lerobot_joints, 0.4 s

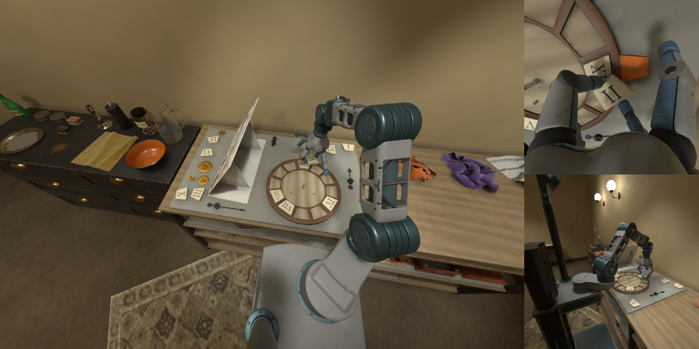R joints 38 -55 37 90 0 52 69, 611 28 891, 1 0 -100, 62 -79 1, 44, tips 0 -32 157, 102 0 154, 0 32 157, -110 0 149. Torso joints 590. Base. Head 10 55. Camera 11 175 1557, 57 9 -82, 17 -99 0
{"j1.pos": 37.5, "j2.pos": -54.7, "j3.pos": 36.6, "j4.pos": 90.3, "j5.pos": 0.4, "j6.pos": 52.4, "j7.pos": 68.8, "grip.pos": 28, "thumb_x.pos": 0.0, "thumb_y.pos": -31.9, "thumb_z.pos": 156.9, "index_x.pos": 102.1, "index_y.pos": 0.0, "index_z.pos": 153.5, "middle_x.pos": 0.0, "middle_y.pos": 31.6, "middle_z.pos": 156.9, "ring_x.pos": -110.1, "ring_y.pos": 0.0, "ring_z.pos": 149.5, "t1.pos": 589.9, "forward.pos": 0.0, "left.pos": 0.0, "turn_left.pos": 0.0, "pan.pos": 9.5, "tilt.pos": 55.0}

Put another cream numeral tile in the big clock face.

{"j1.pos": 49.2, "j2.pos": -61.9, "j3.pos": 27.0, "j4.pos": 106.3, "j5.pos": 0.1, "j6.pos": 46.7, "j7.pos": 64.5, "grip.pos": 19, "thumb_x.pos": 0.0, "thumb_y.pos": -28.4, "thumb_z.pos": 155.7, "index_x.pos": 101.7, "index_y.pos": 0.0, "index_z.pos": 153.8, "middle_x.pos": 0.0, "middle_y.pos": 24.7, "middle_z.pos": 154.5, "ring_x.pos": -110.8, "ring_y.pos": 0.0, "ring_z.pos": 148.5, "t1.pos": 590.6, "forward.pos": 0.1, "left.pos": 0.0, "turn_left.pos": 0.0, "pan.pos": 9.5, "tilt.pos": 55.0}
